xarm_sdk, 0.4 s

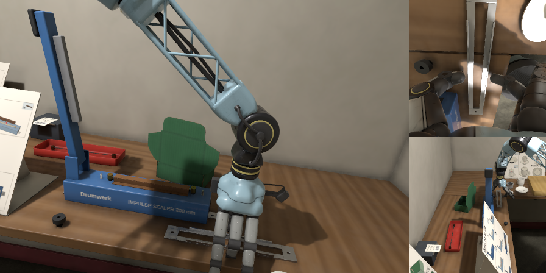R 686 -237 13, -1 1 -100, -95 -32 0, 51, tips 0 -38 160, 30 122 159, 0 36 162, -30 122 159. Camera 201 -344 437, 87 36 -34, 43 -90 12
arm.set_servo_cartesian([686.2, -237.4, 12.9, 179.8, 0.5, -71.3])
arm.set_gripper_position(285)
arm.move_thumb(0.0, -38.3, 160.1)
arm.move_index(30.3, 122.2, 159.3)
arm.move_middle(0.0, 36.0, 162.0)
arm.move_ring(-30.3, 122.4, 159.1)

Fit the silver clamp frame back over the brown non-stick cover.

arm.set_servo_cartesian([686.0, -237.1, 10.3, 179.8, 0.5, -71.3])
arm.set_gripper_position(287)
arm.move_thumb(0.0, -38.5, 160.1)
arm.move_index(30.3, 125.4, 156.1)
arm.move_middle(0.0, 36.0, 161.6)
arm.move_ring(-30.3, 125.1, 156.5)
